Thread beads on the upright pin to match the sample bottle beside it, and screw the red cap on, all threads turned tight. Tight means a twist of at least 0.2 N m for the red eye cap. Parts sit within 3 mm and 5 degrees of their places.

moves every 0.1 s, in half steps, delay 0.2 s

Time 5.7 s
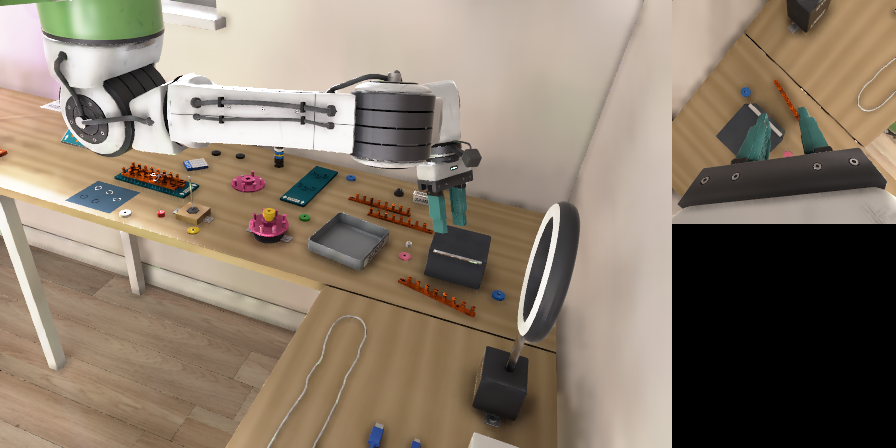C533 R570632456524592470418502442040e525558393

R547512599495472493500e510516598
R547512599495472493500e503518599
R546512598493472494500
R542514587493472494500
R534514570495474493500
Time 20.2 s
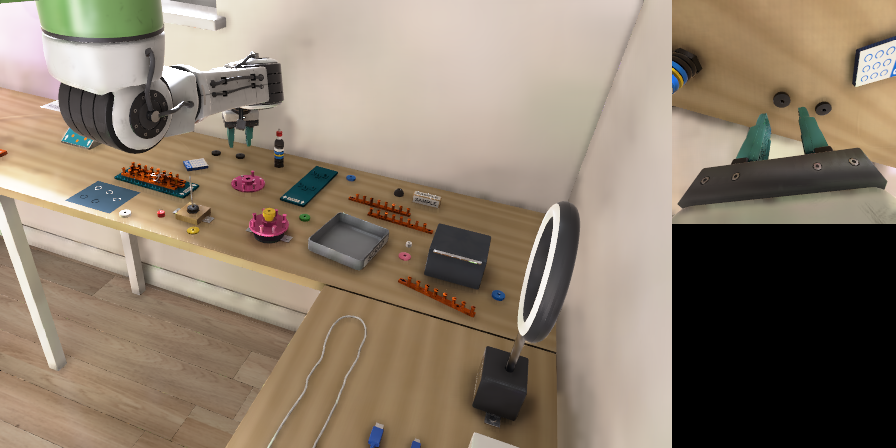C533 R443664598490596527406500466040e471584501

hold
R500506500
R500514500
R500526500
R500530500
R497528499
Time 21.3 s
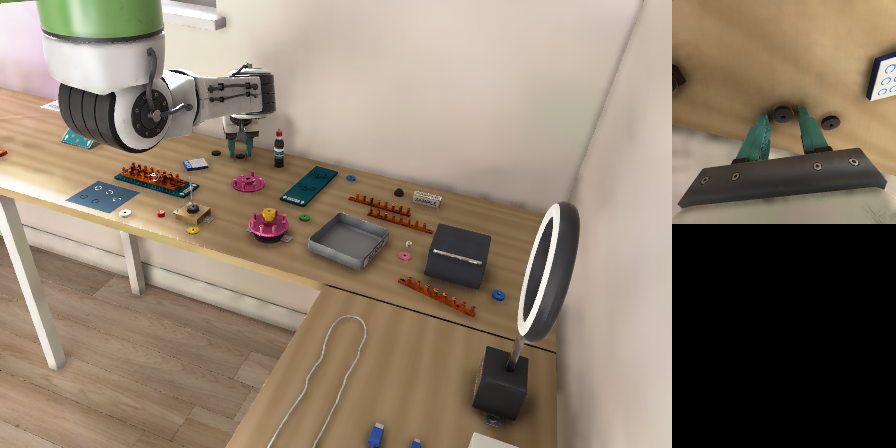C533 R443672598490596527406500465040e467590501

R500498500500500500460
hold
hold
hold
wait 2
R499494498
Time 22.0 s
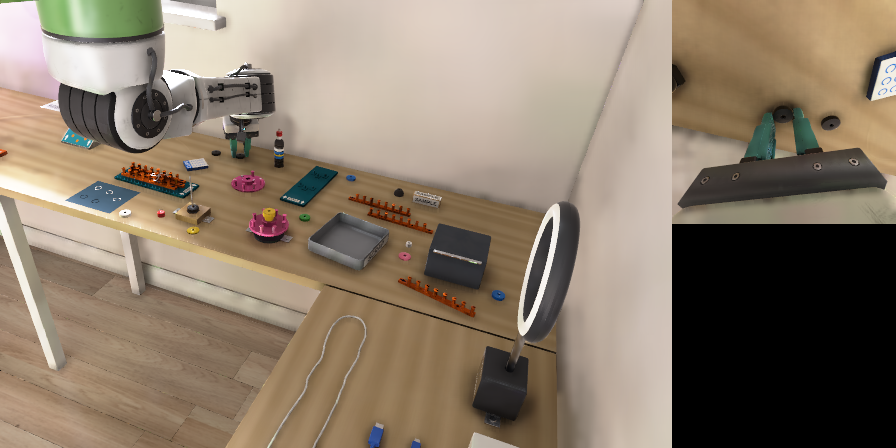C533 R443672598490596527406500465027e467590502

R499482498
R500466496
R500454489e533466495
R497456484500496500500e537464491
R496470480500492500500
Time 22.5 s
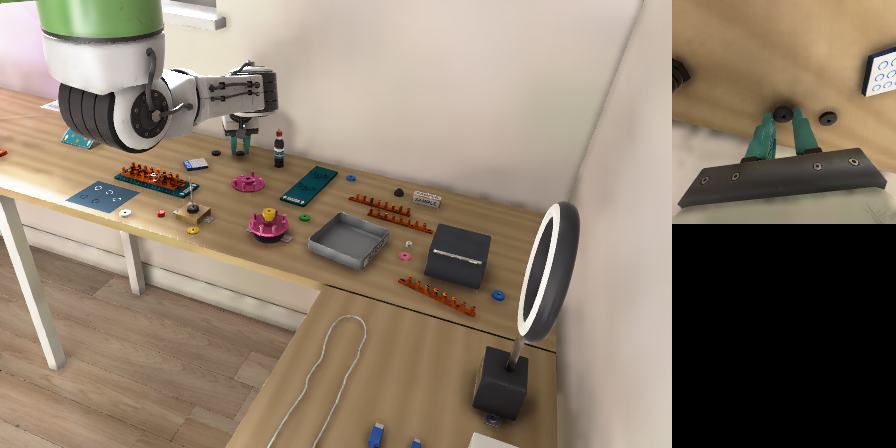C533 R443668598490596527406500466026e469588501

R494480470500488500500
R492478456500482500500
R488470436500476500500
R483462416498470501500e570466461
R482458401498468501500e573462453
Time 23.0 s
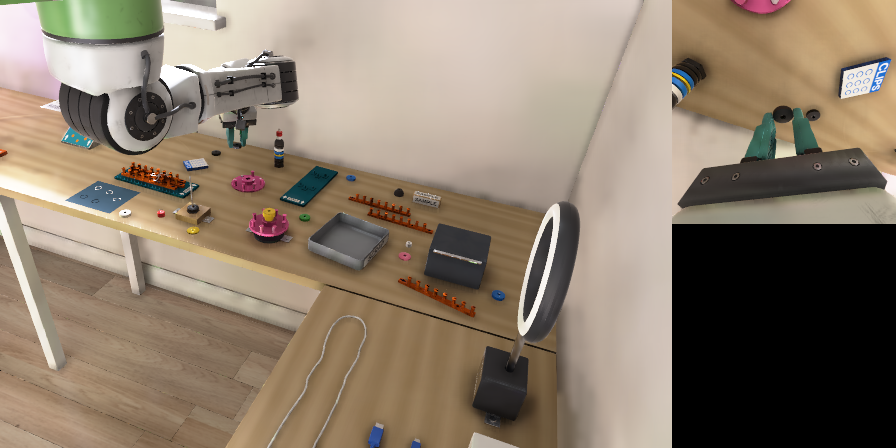C533 R442660591488595527409500458026e480582497

R480456398498466501500e568462451
R480458398498464501500e560466452
R480456398498464501500e554464453
R480456398498466501500
R479456396498466501500
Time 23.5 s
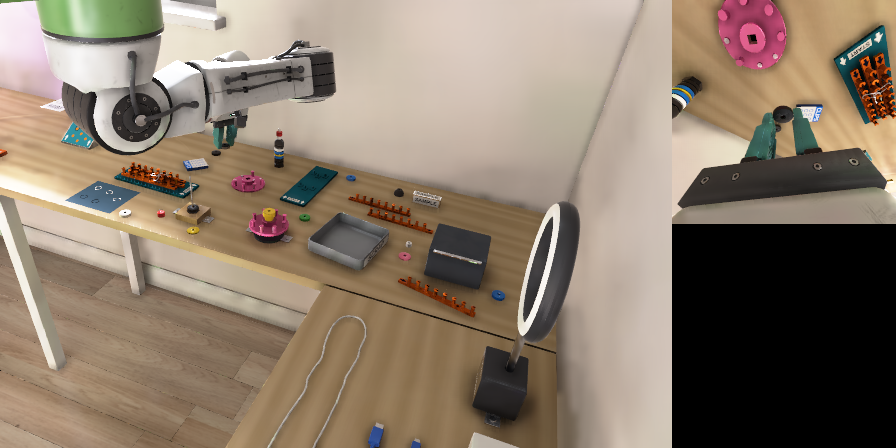C533 R437650566481596522425500433026e498573486

R479456396500464500500
R480454398500464500500e534460457
R481456399498466501500e530458459
R482458401498466501500e525460461
R484464411498468501500e522472465
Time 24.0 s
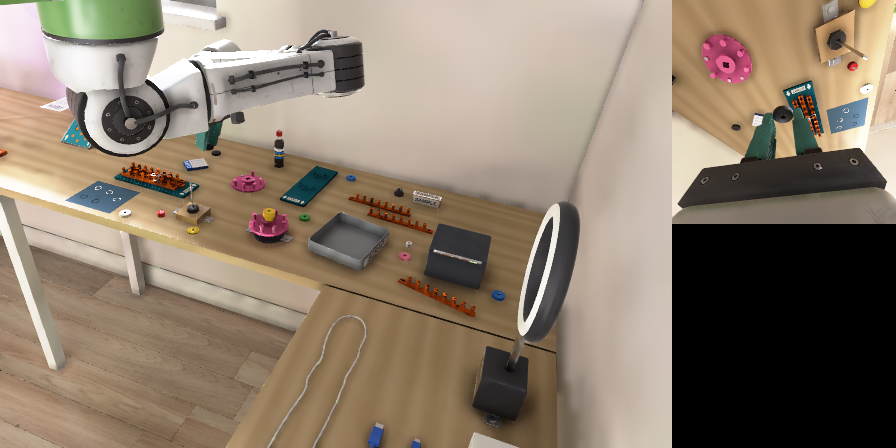C533 R432638539475596516450501414026e510564473

R486472428498472501500e513478475
R489482450498478501500e510484483
R492494466500482500500
R495512474500486500500
R496534476500490500500
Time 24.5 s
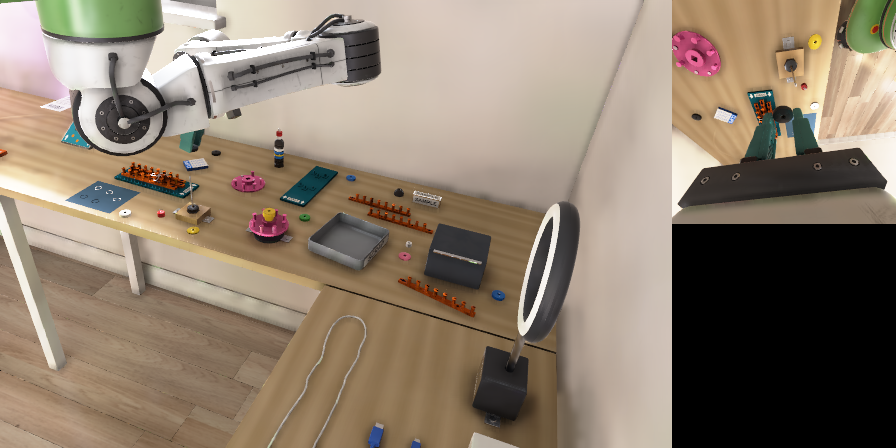C533 R428630517471596507475500403026e515556465

R496542480498492501500
R497538488500494500500
R498524496
R499512498
hold
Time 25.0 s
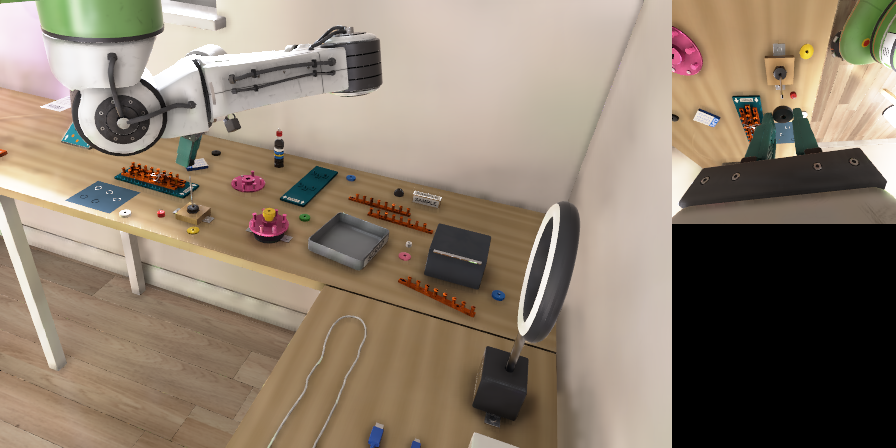C533 R427637513471596505483500401026e515562465

hold
hold
R501508502
R503516501
R502522499
R500520500e499508503
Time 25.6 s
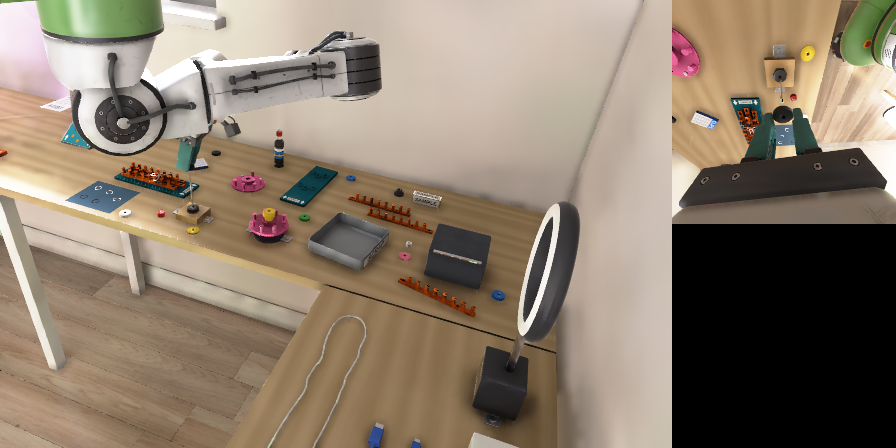C533 R428640513471596505483500401026e515564465

R500518500
R500516500
R499526498
R499538498
R500550500
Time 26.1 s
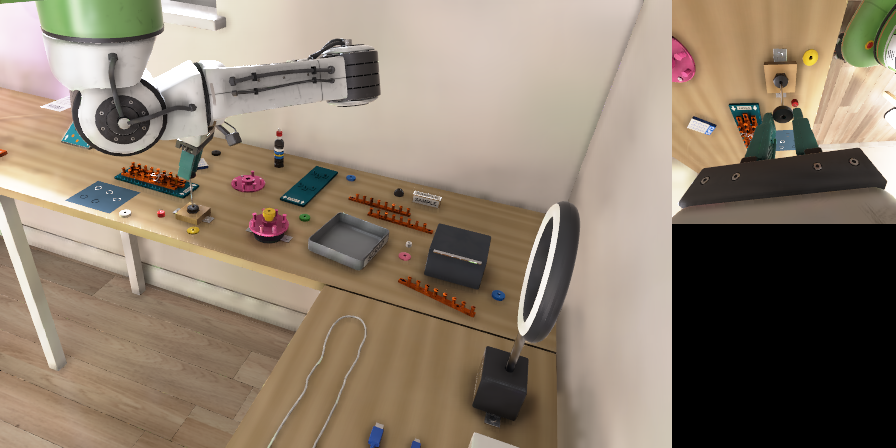C533 R428645513471596505483500401026e515567465

R500556500
R500560500
R500556500e494536502
R500544500
R500528500
